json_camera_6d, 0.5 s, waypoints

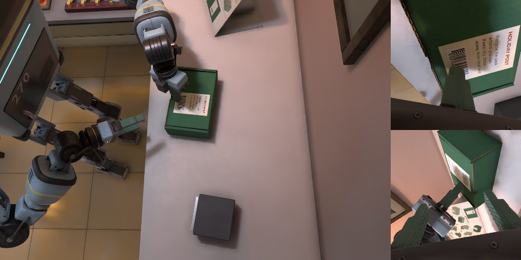R -176 -24 925, 85 -34 41, -34 24 91, 80. L -59 -105 990, 20 54 82, 78 41 -46, 0. Base. Camera 1005, -9 -30 -95
{"right": {"position": [-0.176, -0.024, 0.925], "rotation": [0.404, 0.911, -0.085, -0.342, 0.236, 0.909], "gripper": 0.080}, "left": {"position": [-0.059, -0.105, 0.990], "rotation": [0.590, -0.730, 0.346, 0.783, 0.413, -0.465], "gripper": 0.000}, "base": [0.000, 0.000, 0.000]}

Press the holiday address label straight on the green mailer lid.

{"right": {"position": [-0.176, -0.024, 0.925], "rotation": [0.402, 0.911, -0.090, -0.339, 0.239, 0.910], "gripper": 0.080}, "left": {"position": [-0.058, -0.097, 1.011], "rotation": [0.590, -0.728, 0.347, 0.783, 0.411, -0.467], "gripper": 0.000}, "base": [0.001, 0.000, 0.000]}
